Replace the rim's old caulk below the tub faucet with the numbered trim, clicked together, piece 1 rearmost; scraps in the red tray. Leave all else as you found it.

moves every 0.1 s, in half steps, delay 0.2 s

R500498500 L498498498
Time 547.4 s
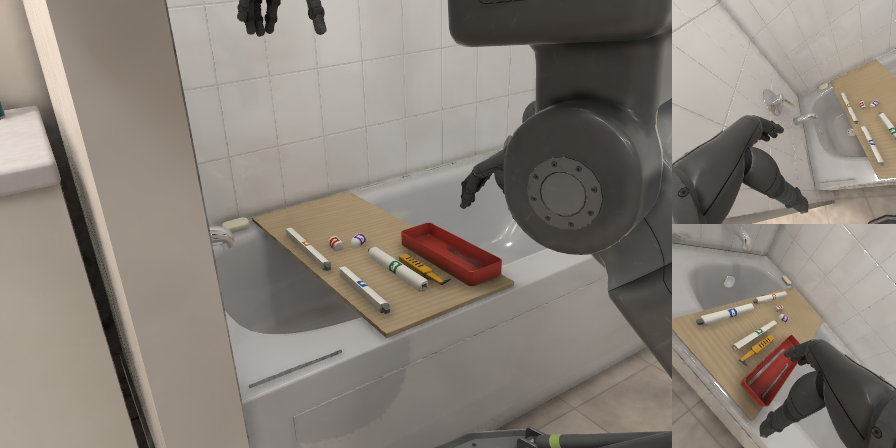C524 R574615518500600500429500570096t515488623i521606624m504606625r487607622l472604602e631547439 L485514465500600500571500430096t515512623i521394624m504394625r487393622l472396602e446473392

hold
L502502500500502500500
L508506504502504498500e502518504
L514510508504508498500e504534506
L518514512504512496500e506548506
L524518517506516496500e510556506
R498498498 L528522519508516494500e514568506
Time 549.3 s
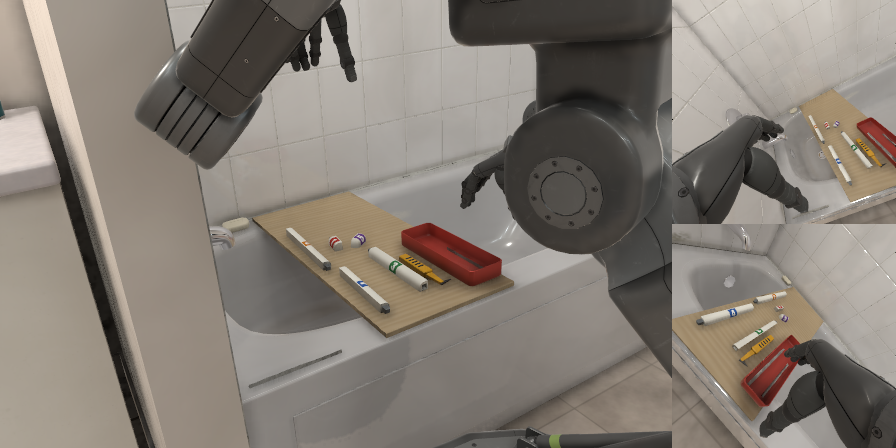C524 R574615518500600500429500570096t515488623i521606624m504606625r487607622l472604602e631547439 L497532475511598519553510416096t515512623i521394624m504394625r487393622l472396602e468528387

L463570459492484504500e589570446
L463574451490484506500e587558446
L465574445488484506500e583548446
L469572441484486506500e577538450
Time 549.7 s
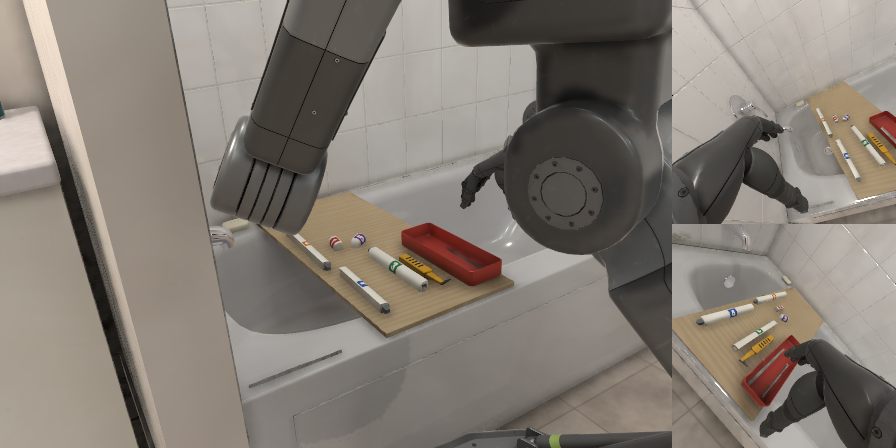C524 R574615518500600500429500570096t515488623i521606624m504606625r487607622l472604602e631547439 L492542471508598519558511420096t515512623i521394624m504394625r487393622l472396602e484543377

L473566441484486506500e571530456
L475560443484488506500e563522461
L481552448484490504500e553516467
L485540458486492504500e543510475
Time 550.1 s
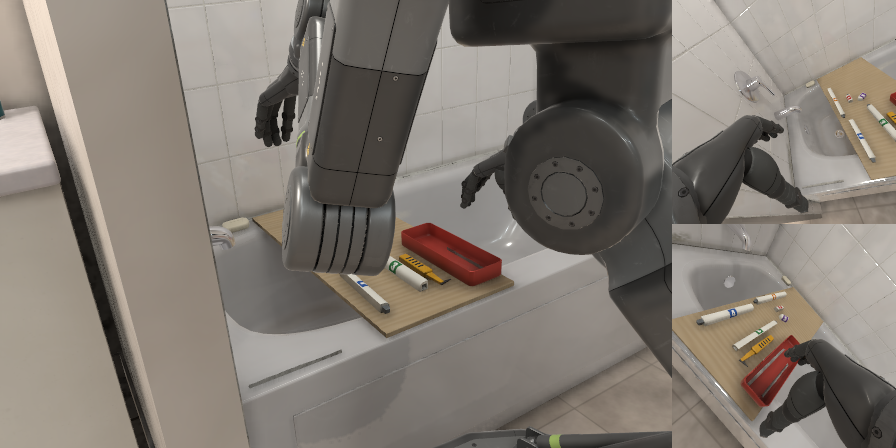C524 R574615518500600500429500570096t515488623i521606624m504606625r487607622l472604602e631547439 L485558459503599510567506426096t515512623i521394624m504394625r487393622l472396602e499551367

L489530468490494502500e530506481
L492518480494498502500e518504488
L496508490
hold
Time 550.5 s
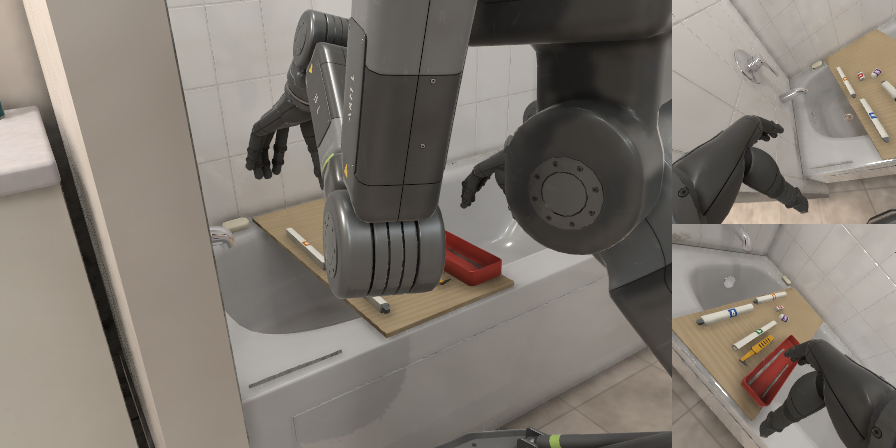C524 R574615518500600500429500570096t515488623i521606624m504606625r487607622l472604602e631547439 L482566450500600501571501429096t515512623i521394624m504394625r487393622l472396602e508553362

hold
L498500500
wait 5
R498484500
R498466500
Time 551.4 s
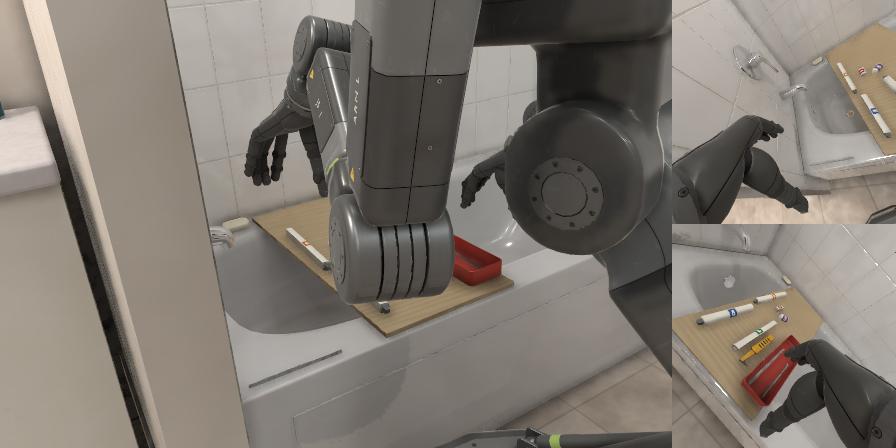C524 R574615518500600500429500570096t515488623i521606624m504606625r487607622l472604602e631547439 L482568449500600500571500429096t515512623i521394624m504394625r487393622l472396602e508554361

R498436500
R500414498
R500398500
R498398500
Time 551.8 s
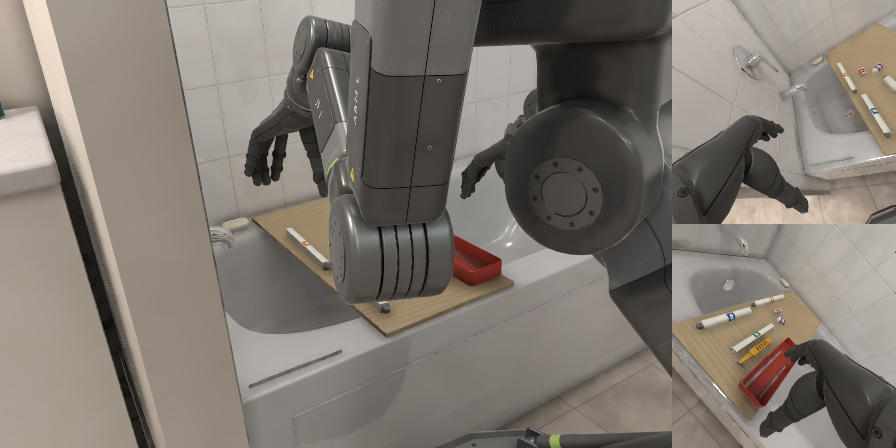C524 R574607518500600500429500570096t515488623i521606624m504606625r487607622l472604602e633546438 L482568449500600500571500429096t515512623i521394624m504394625r487393622l472396602e508554361

R498418500 L496500500
R498444500
R498474500
R498488500
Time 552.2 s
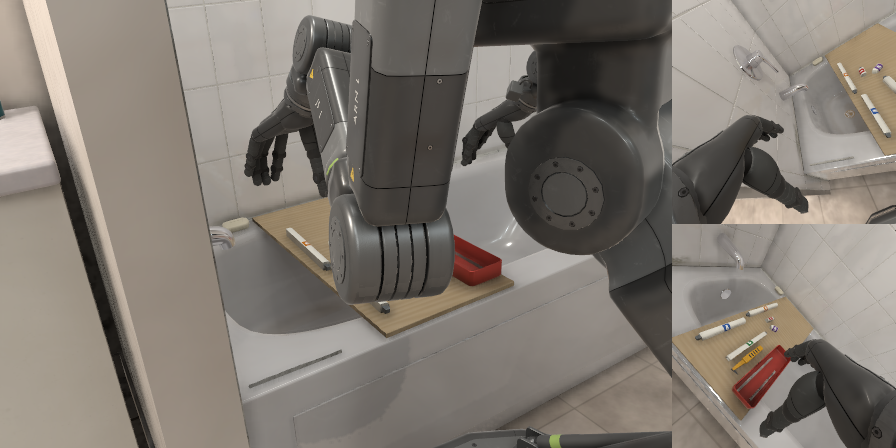C524 R574590518500600500429500570096t515488623i521606624m504606625r487607622l472604602e637543439 L482568449500600500571500429096t515512623i521394624m504394625r487393622l472396602e508554361

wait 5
R496498500
hold
hold
B500498499
B501492497
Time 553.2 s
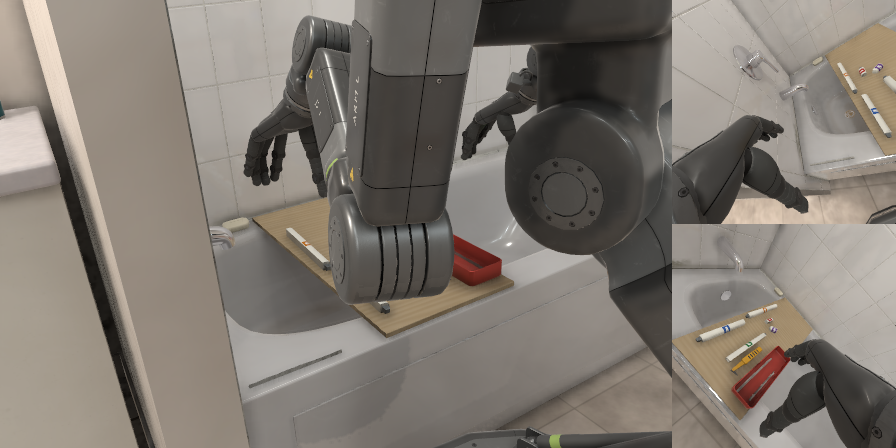C524 R574588518500600500429500570096t515488623i521606624m504606625r487607622l472604602e638543440 L482568449500600500571500429096t515512623i521394624m504394625r487393622l472396602e508554361

R498498502 B502482495
R500500504 B504472492
B505463489
B505456486
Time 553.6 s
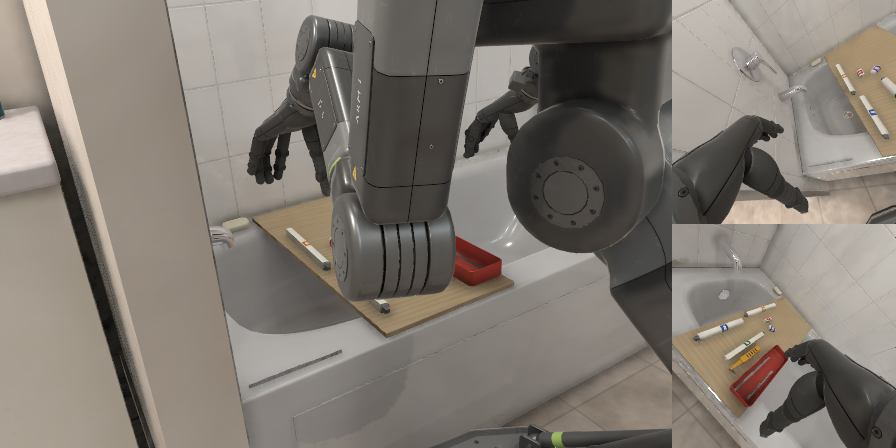C524 R576587520500600500429500571096t515488623i521606624m504606625r487607622l472604602e640543442 L484568451500600501570500429096t515512623i521394624m504394625r487393622l472396602e510554364

B506449485
L500498500 B507444483
B507439481
B507437480
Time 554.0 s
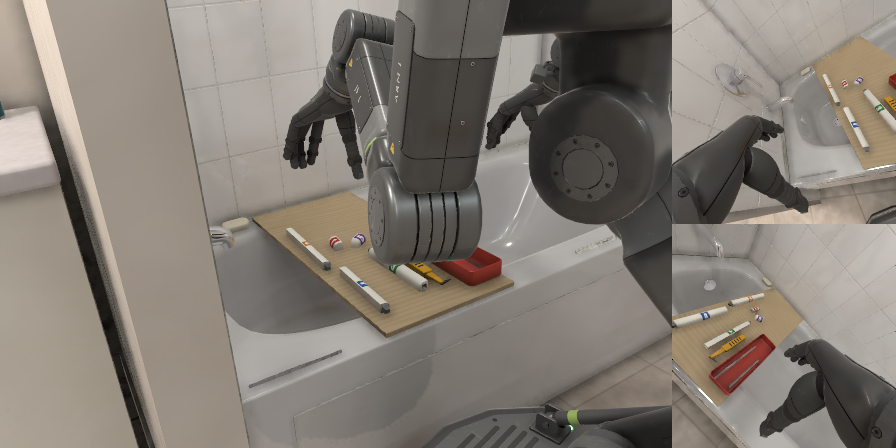C524 R592588534500600500432500573096t515488623i521606624m504606625r487607622l472604602e653543453 L497568468500600500568500426096t515512623i521394624m504394625r487393622l472396602e520554379

B507435480
B507434480
B507437481
B507440482
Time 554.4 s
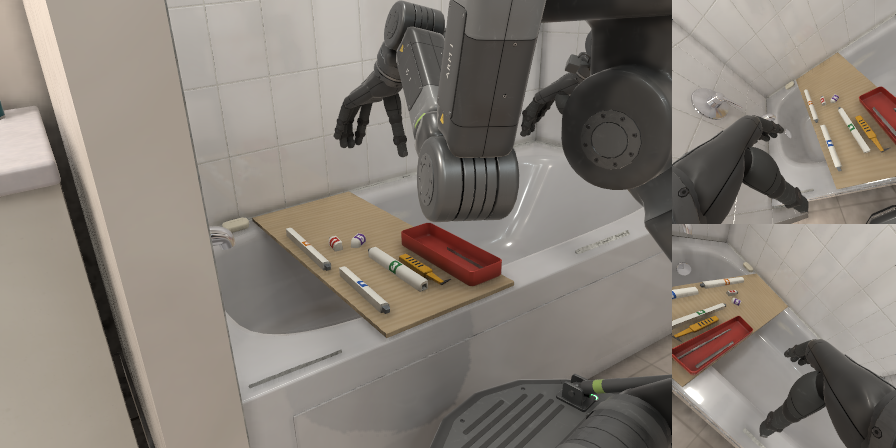C524 R617588552500600500436500577096t515488623i521606624m504606625r487607622l472604602e673543469 L518568492500600500563500423096t515512623i521394624m504394625r487393622l472396602e536554402

B507444483
B506450485
B505458487
B504464489
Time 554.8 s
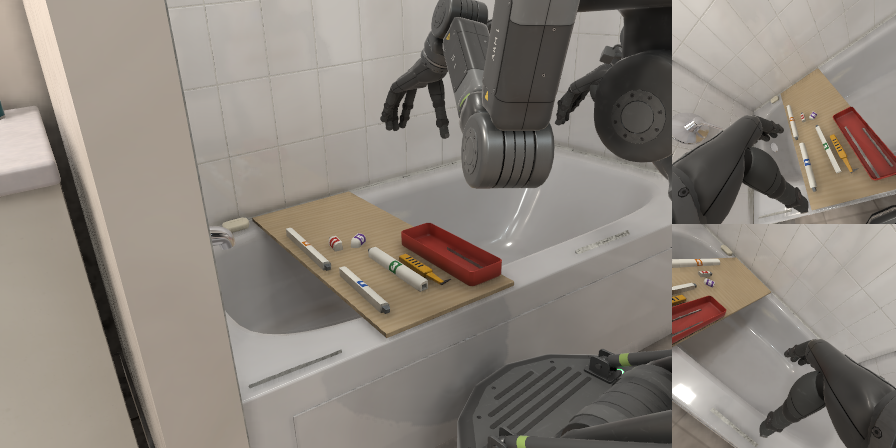C524 R639588567500600500440500580096t515488623i521606624m504606625r487607622l472604602e693543482 L538568512500600500560500420096t515512623i521394624m504394625r487393622l472396602e553554424

B503473492
B502482495
hold
hold
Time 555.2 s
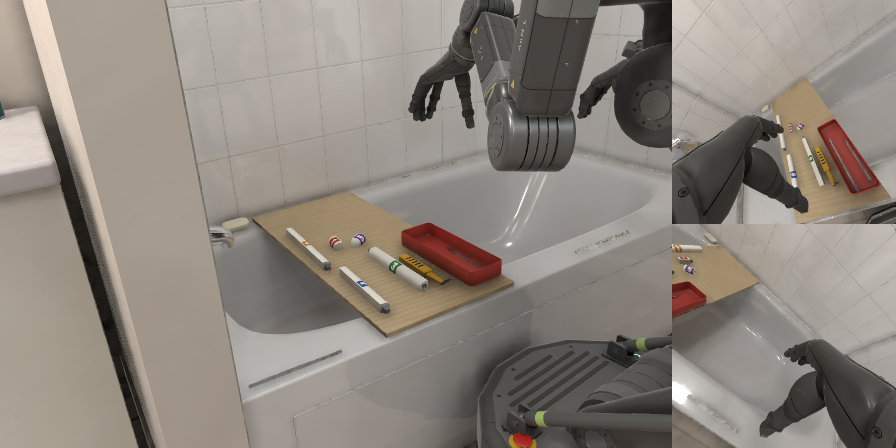C524 R657588579500600500443500582096t515488623i521606624m504606625r487607622l472604602e706543490 L554568527500600500556500417096t515512623i521394624m504394625r487393622l472396602e564554436

hold
hold
hold
hold
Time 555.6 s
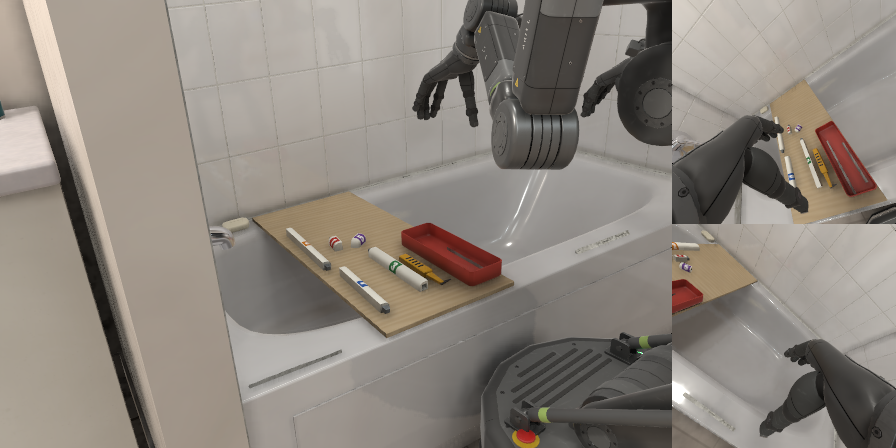C524 R658587579500600500443500582096t515488623i521606624m504606625r487607622l472604602e707543491 L555568528500600500556500417096t515512623i521394624m504394625r487393622l472396602e565554437

hold
hold
hold
hold
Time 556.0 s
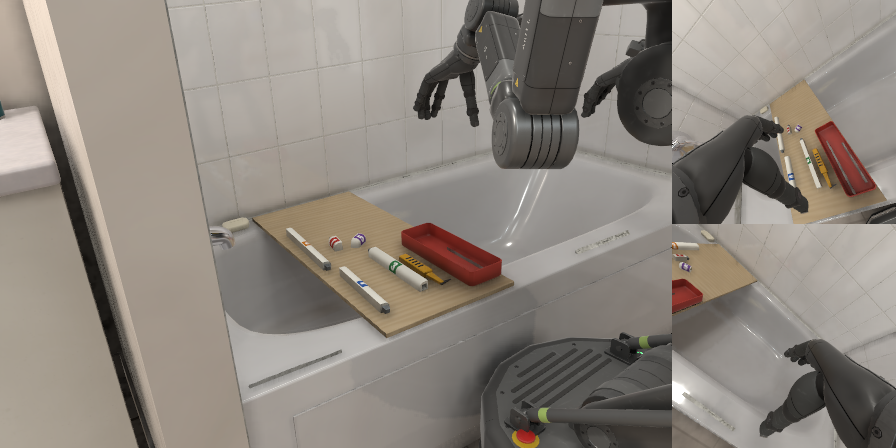C524 R659588580500600500443500582096t515488623i521606624m504606625r487607622l472604602e707543491 L556568529500600500556500417096t515512623i521394624m504394625r487393622l472396602e565554437

hold
hold
R498504500 L498504500e488504500
R498514500e510506504 L498514500e470512501
R498526500e516514506 L498528500e456522501
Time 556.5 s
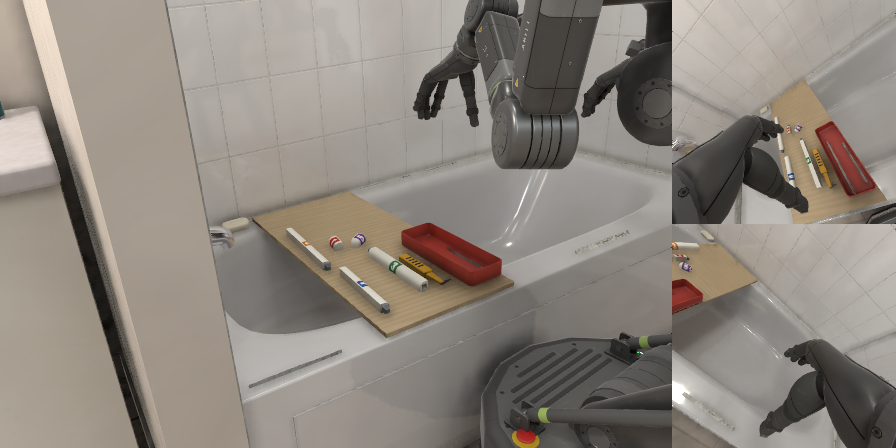C524 R659588579500600500443500582096t515488623i521606624m504606625r487607622l472604602e707543491 L556568529500600500556500417096t515512623i521394624m504394625r487393622l472396602e565554437

R500538500e518524508 L498540500e454534503
R498548498e514534506 L498550500e454542505
R498558498498500498500e514538506 L498560500498500498500e456548503
R498560498e510538506 L498560500e460546503
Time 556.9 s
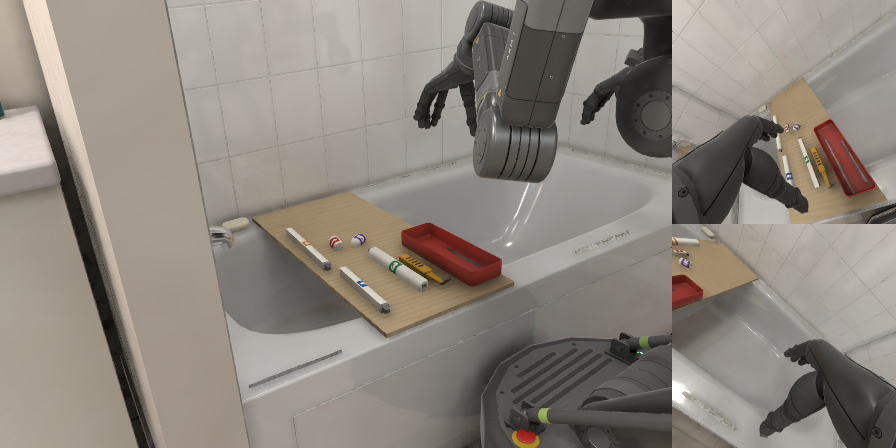C524 R659592579500600500443500582096t515488623i521606624m504606625r487607622l472604602e709545492 L556572528500600500556500417096t515512623i521394624m504394625r487393622l472396602e558557437

R500554500e508536506 L498554500e466544505
R500548500e508536504 L498550500e470546505
R500546500e508538504 L498548500e476548507
R498544500e508538504 L498546500e484552508
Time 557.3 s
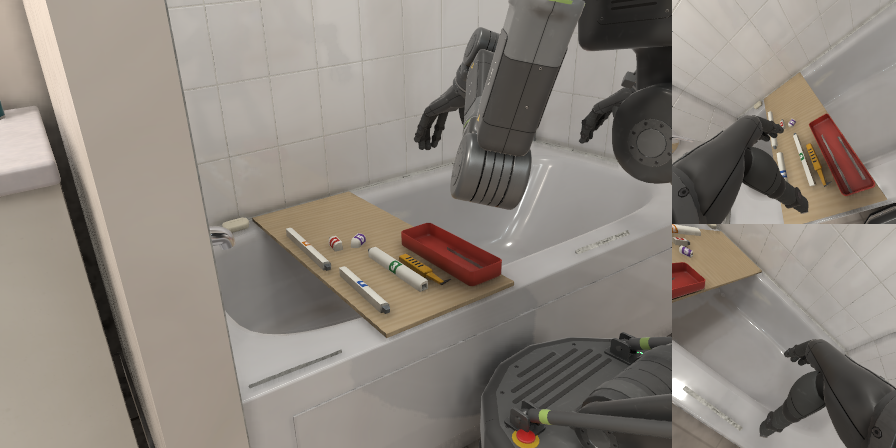C524 R659605579501600499443501582096t515488623i521606624m504606625r487607622l472604602e711553493 L556585528500600499556499417096t515512623i521394624m504394625r487393622l472396602e551566438

R498546500e506538504 L498546500e492554508
R498544500e508538504 L498546500e496556508
R500548500e506538504 L498548500e498558506
R500548500e506538506 L498548500e498558506
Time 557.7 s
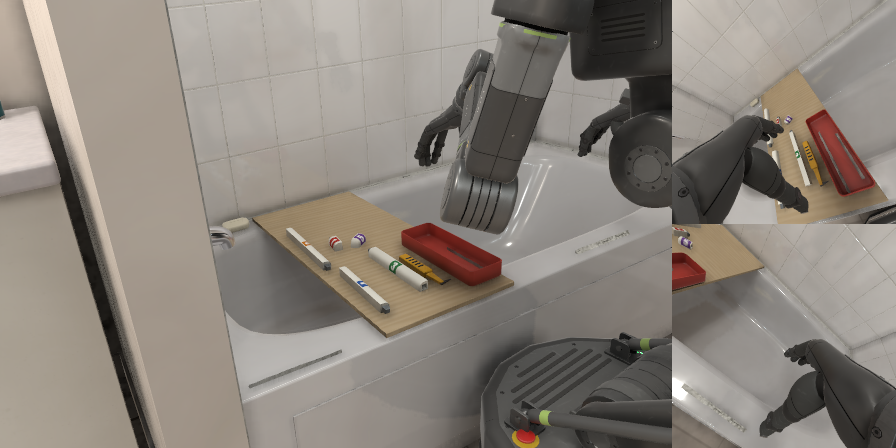C524 R659613579501600499443501582096t515488623i521606624m504606625r487607622l472604602e713560494 L556593528501600499556499417096t515512623i521394624m504394625r487393622l472396602e547576439

R500546500e506536506 L500546500e498558508
R500546498e506536506 L500546500e498560510
R498544500e506538506 L500546500e498560510
R498546500e506538506 L498548500e500562508
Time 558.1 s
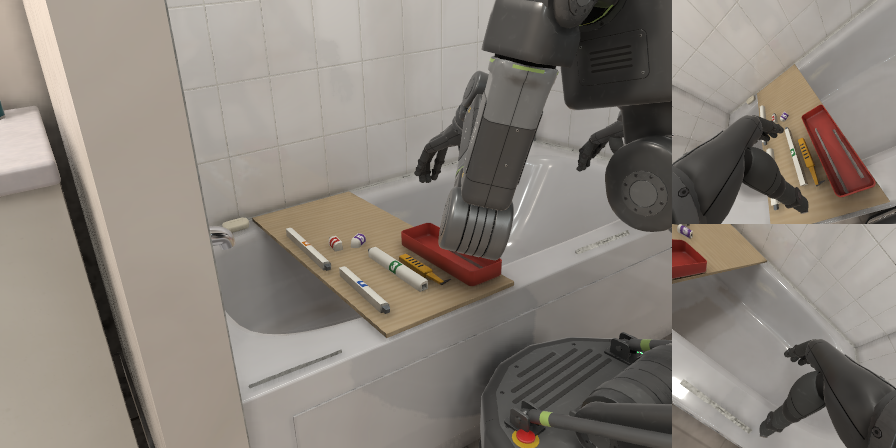C524 R659623579501600499443502582096t515488623i521606624m504606625r487607622l472604602e714567495 L556603528501600499556499417096t515512623i521394624m504394625r487393622l472396602e547587440

R498544500e506536506 L498546498e500562510
R500544500e506536506 L498544500e500564512
R500542500e506534506 L500544500e498564514
R498544500e506534506 L498546500e498564514
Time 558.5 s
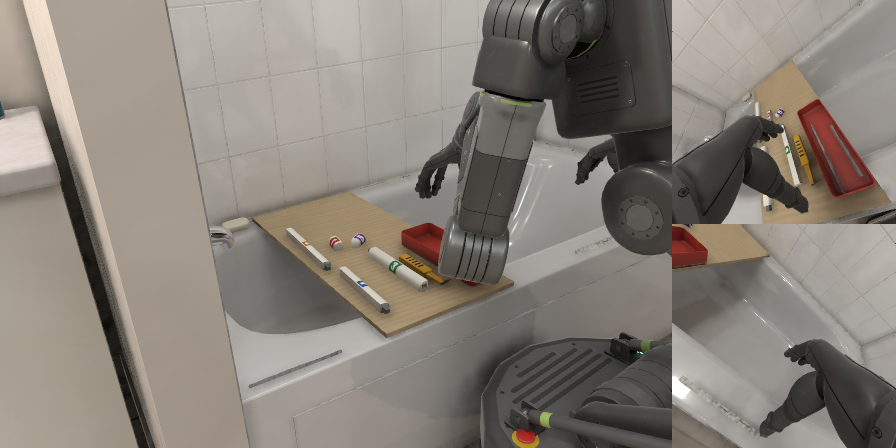C524 R659631579501600499443501582096t515488623i521606624m504606625r487607622l472604602e715574495 L556611528501600499556499417096t515512623i521394624m504394625r487393622l472396602e546598441

R498542500e508532506 L498542500e498566516
R498534500e508530506 L498532500e500566522
R498520500502500502500e510520506 L500520500e499556524
R498506502e508508506 L500506500502500502500e500532516
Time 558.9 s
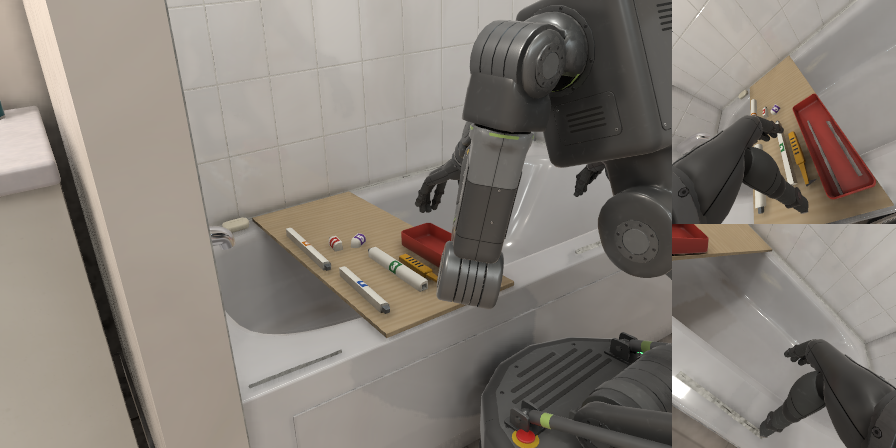C524 R659641579501600499443501582096t515488623i521606624m504606625r487607622l472604602e716581497 L556621528501600499556499417096t515512623i521394624m504394625r487393622l472396602e546611444

R498498502 L500498500
hold
hold
hold
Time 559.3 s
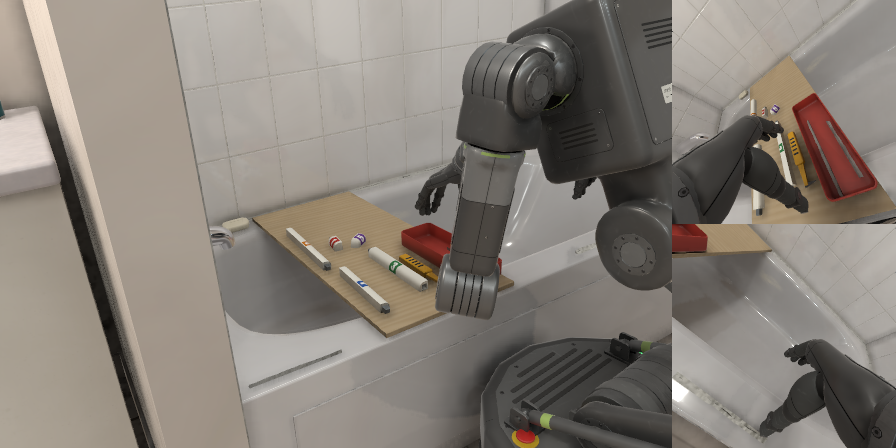C524 R659642580500600500443500582096t515488623i521606624m504606625r487607622l472604602e718583498 L556622529500600500556501417096t515512623i521394624m504394625r487393622l472396602e546618447

R500500498
hold
Lr500502501
Li501500500m501500500r500525500l501510505
Li502500500m502500500r501555484l504540505
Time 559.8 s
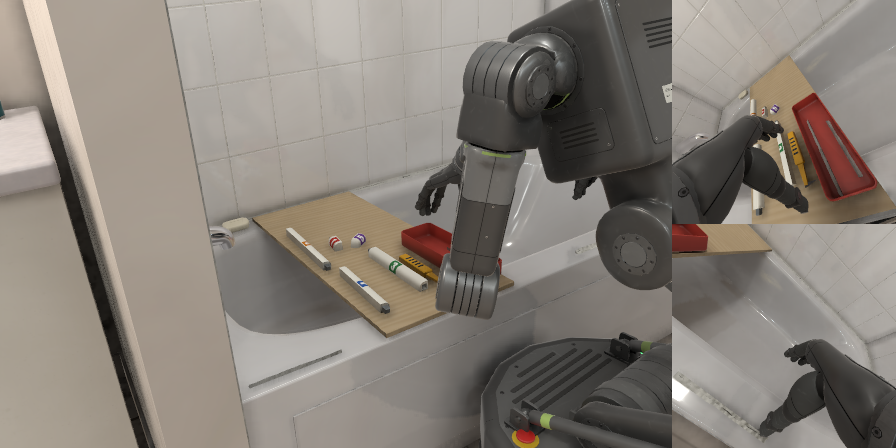C524 R659642580500600500443500582096t515488623i521606624m504606625r487607622l472604602e718583498 L556622529500600500556500417096t515512623i521394624m504394625r487393622l472396602e546618447

Li502500500r502559458l507562483
Lr502538446l506551456
Lr502512463l503524456
Ll500502474
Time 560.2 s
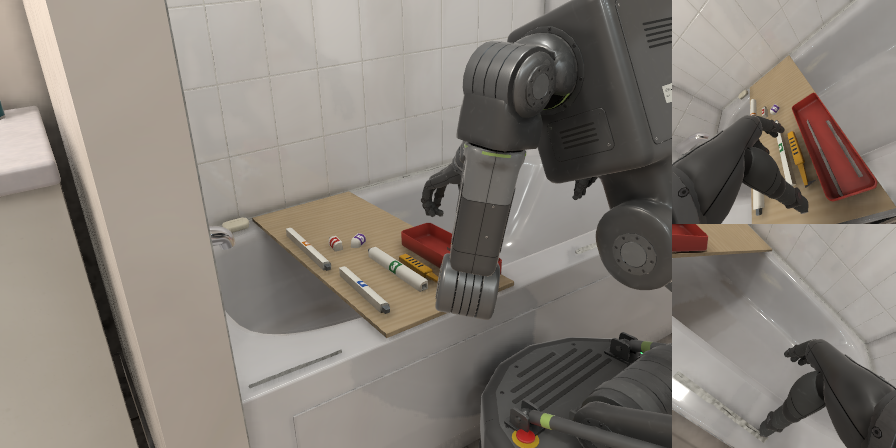C524 R659642580500600500443500582096t515488623i521606624m504606625r487607622l472604602e718583498 L556622529500600500556500417096t515512623i523395624m506394625r489455593l477451598e546618447

Lr500499497l500500494
Lr500500498l501500498
Rr500498500 Ll501500498
Ri501500500m501500500r500475500l501490505
Ri502500500m502500500r501445484l504460505
